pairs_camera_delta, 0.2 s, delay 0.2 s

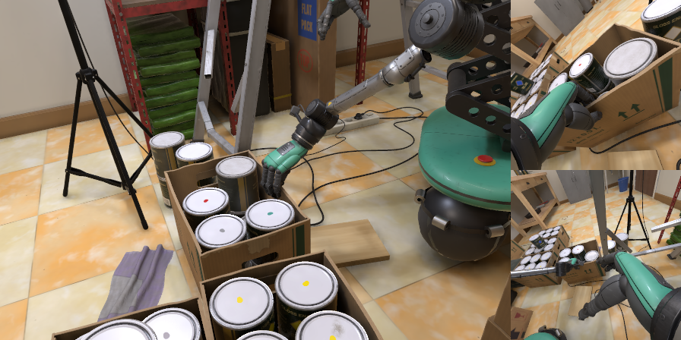R 244 -390 1092, 9 95 -31, -99 13 10, 96, tips 15 -12 123, 21 106 124, 4 106 125, -13 107 122, -28 104 102. L 52 47 1026, -3 87 49, 92 -17 35, 0, tips 16 -43 123, 22 -57 127, 3 -58 127, -13 -58 124, -28 -59 110. Camera 791, -8 -85 -52

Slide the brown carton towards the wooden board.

R: position x=+1 y=-1 z=+0 rotation rx=+0.0 ry=-0.1 rz=+0.1 | L: position x=+23 y=-11 z=+8 rotation rx=+0.0 ry=-0.5 rz=-0.5 thumb thumb_x=+5 thumb_y=-34 thumb_z=-21 index index_x=-4 index_y=+31 index_z=-14 middle middle_x=+2 middle_y=+14 middle_z=-7 ring ring_x=+1 ring_y=+11 ring_z=-4 little little_x=+2 little_y=+6 little_z=-2
